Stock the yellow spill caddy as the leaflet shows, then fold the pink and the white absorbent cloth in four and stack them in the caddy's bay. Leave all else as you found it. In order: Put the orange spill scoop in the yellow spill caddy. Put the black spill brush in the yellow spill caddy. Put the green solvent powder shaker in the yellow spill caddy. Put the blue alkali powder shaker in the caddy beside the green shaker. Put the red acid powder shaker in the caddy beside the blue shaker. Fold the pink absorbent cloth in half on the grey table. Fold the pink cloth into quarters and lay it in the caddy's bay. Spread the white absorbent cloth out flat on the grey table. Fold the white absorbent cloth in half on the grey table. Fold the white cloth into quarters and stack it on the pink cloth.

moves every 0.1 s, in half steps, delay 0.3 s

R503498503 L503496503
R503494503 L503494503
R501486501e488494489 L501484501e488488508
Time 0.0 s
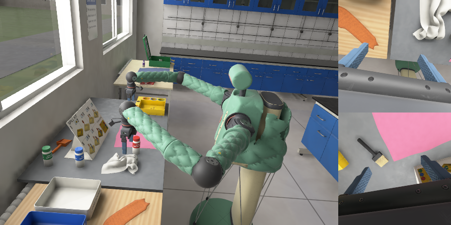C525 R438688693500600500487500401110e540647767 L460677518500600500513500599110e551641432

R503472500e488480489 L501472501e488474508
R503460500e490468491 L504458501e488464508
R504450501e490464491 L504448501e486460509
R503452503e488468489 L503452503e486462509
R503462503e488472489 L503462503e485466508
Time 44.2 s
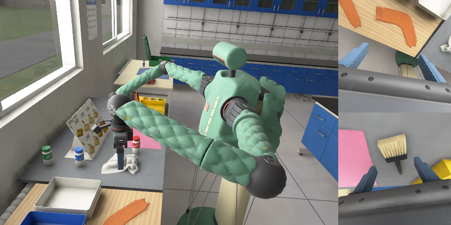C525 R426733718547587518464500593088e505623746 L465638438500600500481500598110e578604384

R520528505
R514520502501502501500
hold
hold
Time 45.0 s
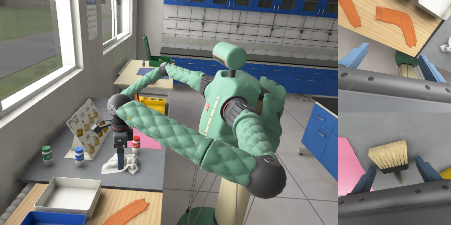C525 R430742720547587518465499594088e506626747 L465638438500600500481500598110e578604384

R501496499500500500460
R503496500500500500460
R503496500500500500460
R503496500500500500460
R501496499500500500490
R503496497500500500490
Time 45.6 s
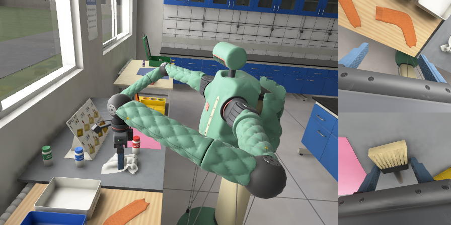C525 R430742720547587518465500594059e506626747 L465638438500600500481500598110e578604384

R503496497500500500490
hold
hold
R503496500
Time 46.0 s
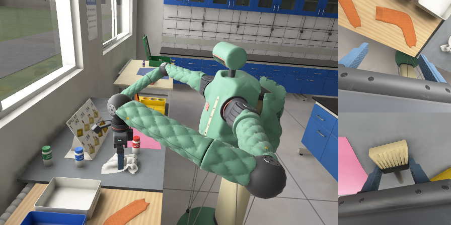C525 R430742720547587518465500594059e506626747 L465638438500600500481500598110e578604384

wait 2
R504464501
R507428504500500503500
R522394515501502514500e561470540
R539384528501502523500
R547380543501504531500
R546384556503506535500
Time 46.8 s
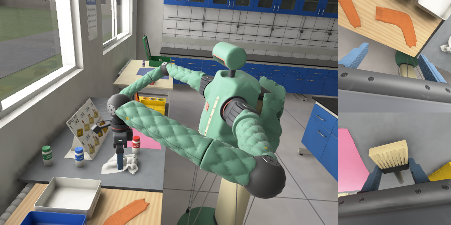C525 R431733721545588518465499594059e514622752 L465638439500600500481500598110e579604384

R540394566502508540500
R534398578500508544500
R532406589499508548500e651544527
R528412596497508551500
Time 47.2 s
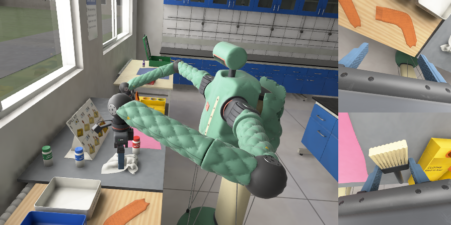C525 R441707732520596517470489595059e545623765 L466638439499600500481500598110e579604384

R526420605494510557500 L503498497
R522430612493510558500e637560496
R516444618493510561500e624568486
R510454626490510564500e612574478
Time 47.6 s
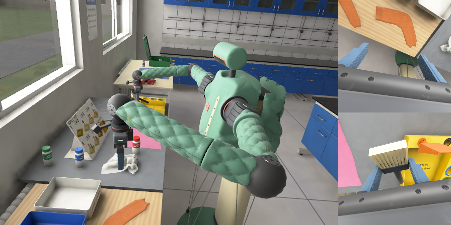C525 R445691750490598515480483596059e579633770 L465638439500600500481500598110e578604384

R501472632487508567500e595578473
R493490632484506567500e571582470
R484520627482506564500e541588470
R475542616483506560500e512586473
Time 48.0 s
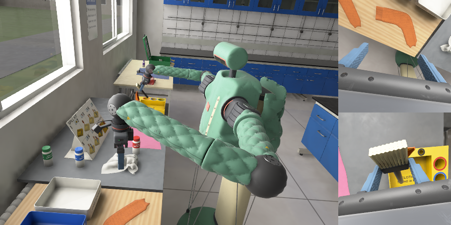C525 R448680778446584509495486599059e603648766 L466638438500600500481500598110e578604384

R470560586488504546500e485578478
R471566558492502533500e474568481
R480558531494500519500e474546487
R492544512e481524494
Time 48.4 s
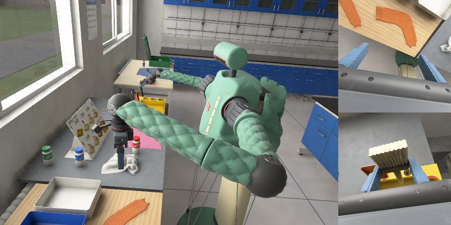C525 R443688801418557503502498600059e608666760 L466638439500600500481500598110e578604384

R500520500e489506500
R503504497e493500502
hold
hold
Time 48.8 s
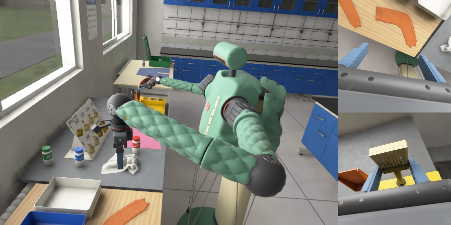C525 R440698806413550501502501600059e605673758 L465638439500600500481500598110e578605384

hold
hold
R501496499
R501496499
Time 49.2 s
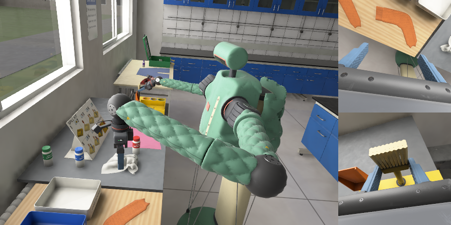C525 R440698805413550501502501600059e605673758 L466638438500600500481500598110e578604384

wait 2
R503496497
R504500496
R506502497501502499500
R504506498
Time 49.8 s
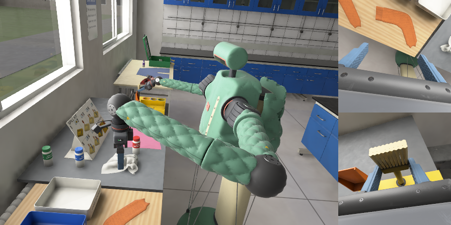C525 R440699805413550501502501600059e605673758 L465638438500600500481500598110e578604384

R503506497501500501500
R503508497
R503506500
R503506500
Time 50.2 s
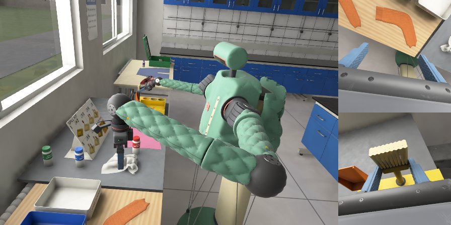C525 R440701805413550502503500600059e605673758 L465638438500600500481500598110e578604384

R501506499
R503508497e492506500
R503508497e490508499
R504508498e493506499
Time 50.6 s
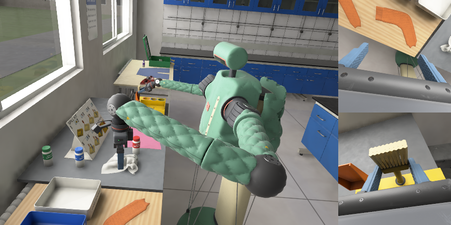C525 R440703805413550502503500600059e605674757 L465638439500600500481500598110e578604384

R503506500e492502500
R503508500e492502500
R503508500e492502500
R503508500e492504500
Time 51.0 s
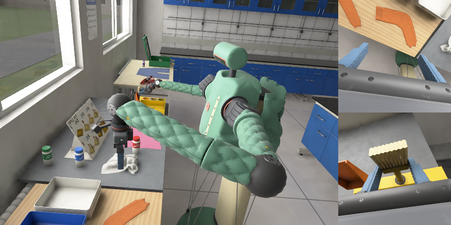C525 R440705805413550502502500600059e605675757 L465638438500600500481500598110e578604384

R504508498e492504500
R503508497e493502502
R503508497e493502502
R501508499e492504500
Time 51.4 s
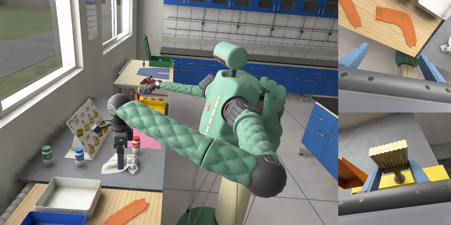C525 R440708805413550502503500600059e605676756 L465638438500600500481500598110e578604384

R501506499e492502500
R503506497e492502500
R504508498e493504499
R503508500e492504500
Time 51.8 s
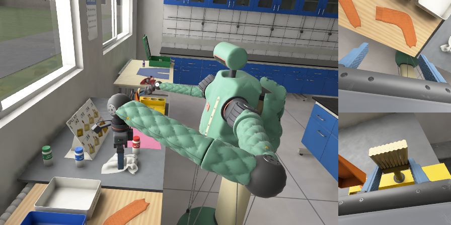C525 R440711805413550502503500600059e605677756 L465638439500600500481500598110e578604384

R501508499e492504500
R501506499e492502500
R504504498e492502500
hold
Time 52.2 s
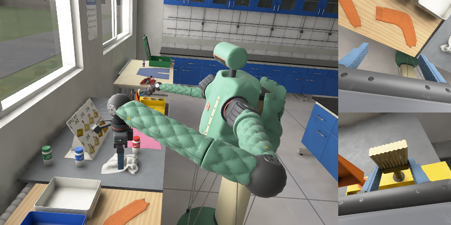C525 R440713805413550502503500600059e604678756 L466638438500600500481500598110e578605384

R501496499
hold
hold
hold
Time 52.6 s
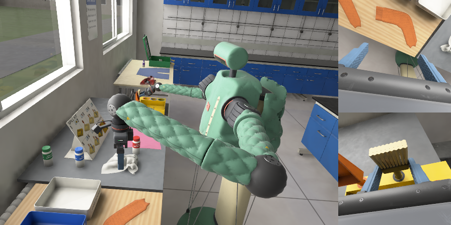C525 R440713805413549503503500600059e604679755 L466638438500600500481500598110e578604384

hold
hold
R504496498500500500517
hold
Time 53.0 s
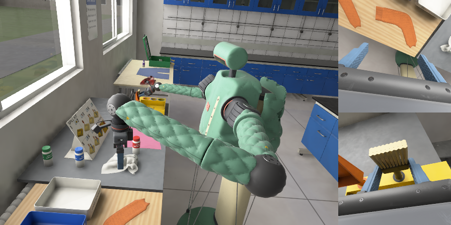C525 R440713805413550502503500600059e604678756 L465638438500600500481500598110e578604384

hold
hold
R501496499
hold
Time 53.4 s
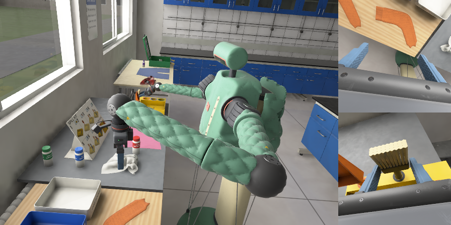C525 R440713805413550502503500600076e604678755 L465638439500600500481500598110e578604384

R506494500
R530478497
R553458492
R556422475500500497500e551470501
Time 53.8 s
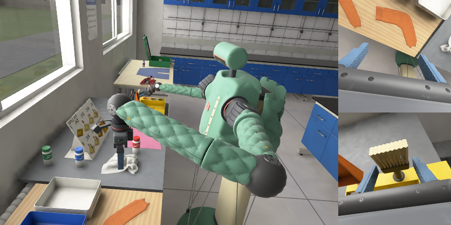C525 R440713805413550502503500600076e605678755 L465638438500600500481500598110e578604384

R536392455500500494500e540454510
R512374440500500494500e522442517 L503498497
R493374431498500493500e502444521
R480382422498502493500e487448523
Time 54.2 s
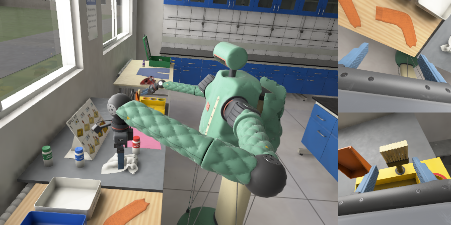C525 R450699801414551502503500600076e615673755 L466638438499600500481500598110e578604384

R474388413498502493500e476452524
R471396408498500490500e464456524
R469400404498500490500e453456525
R466408395498502490500e444458525
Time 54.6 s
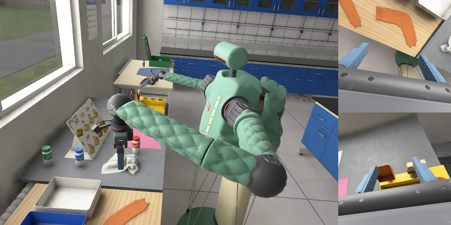C525 R446676786417556503504501600076e615662759 L465638438500600500481500598110e577604384

R461416391500502492500e436456525
R457424387498502490500e425452526
R456432389498500490500e416450523
R455436386498500490500e407448521
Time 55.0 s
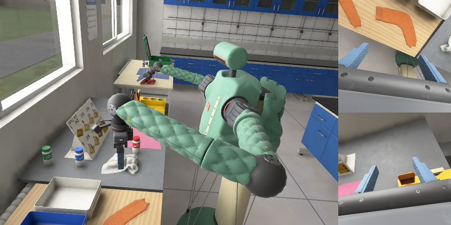C525 R438655762422562504506501600076e605654764 L466638438500600500481500598110e578604384

R454440384498502490500e402442518
R451446382498502490500e392438515
R448450379498502490500e383432509
R449460378498502490500
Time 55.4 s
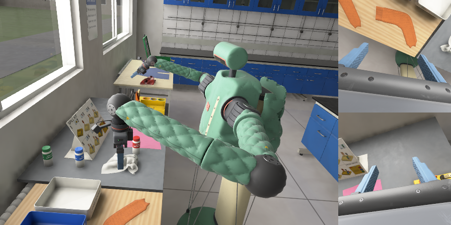C525 R429645741426567503507502600076e588644768 L465638438500600500481500598110e578604384

R448460373498502490500
R447468378498502490500
R447470375498500490500
R445476374500500489500
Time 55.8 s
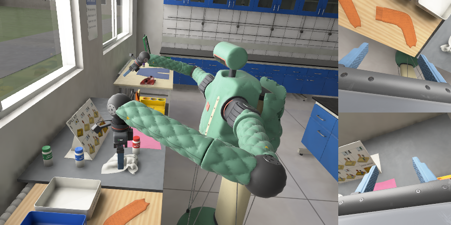C525 R418636716431572504509503600076e565630769 L465638438500600500481500598110e578604384

R444480372500502489500
R442484374498502490500e365418449
R442488374498502490500e369422442
R442490374498502490500e370422432
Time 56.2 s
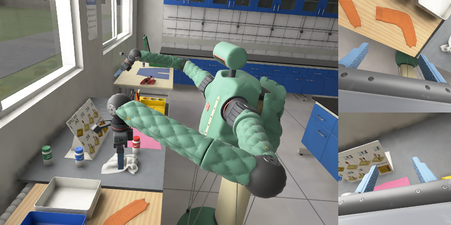C525 R405632688438578504510503599076e540615763 L465638438500600500481500598110e578604384

R445500374500502489500
R442504374498502490500
R442508376500502492500
R441512378498502490500e381458402
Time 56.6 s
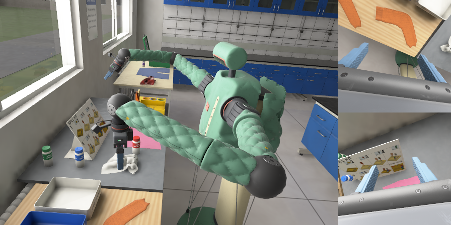C525 R392631661444583505512503599076e515600751 L465638438500600500481500598110e578604384

R442516376498502490500e385462395
R444522381498502490500e392470390
R442526379500502492500e395482384
R441532381500502492500e398488377
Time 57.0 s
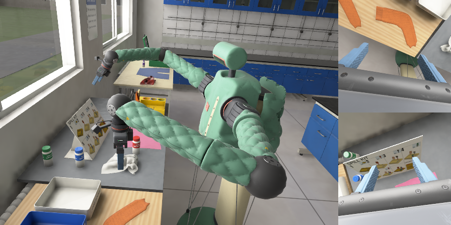C525 R380635636451587505514503599076e493591732 L465638438500600500481500598110e578604384

R441536384498502490500
R443544388498502490500
R444552389500502492500
R446558393498502493500
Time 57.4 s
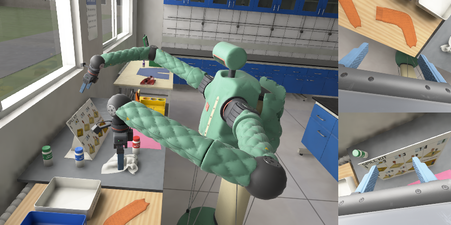C525 R367643611457590505516502599076e474587710 L465638438500600500481500598110e579604384

R446562399498502493500e431532369
R448572400498502493500
R449578405500502492500
R451586412498502493500
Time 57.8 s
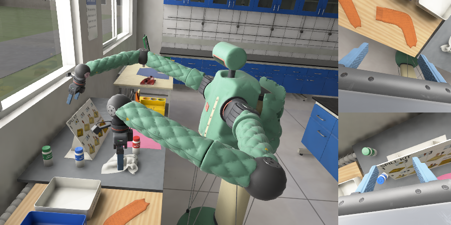C525 R357654591463593505518501598076e459592685 L466638438500600500481500598110e579604384

R454592417498502493500
R463584434500502494500
R472568450498502496500
R486540474
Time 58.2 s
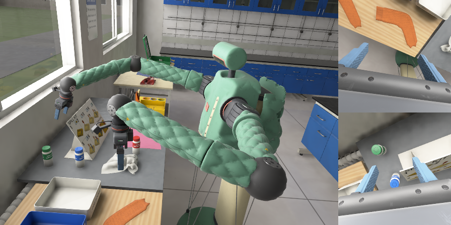C525 R346672571469595506519501598076e450602661 L466638438500600500481500598110e579604384

hold
hold
hold
R500498503
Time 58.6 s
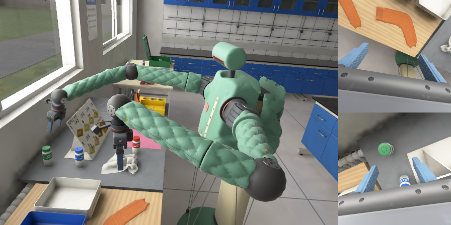C525 R342682563471596505520501598076e448608651 L465639438500600500481500598110e579604384

hold
R497508497501500499509
R491528492
R485548486
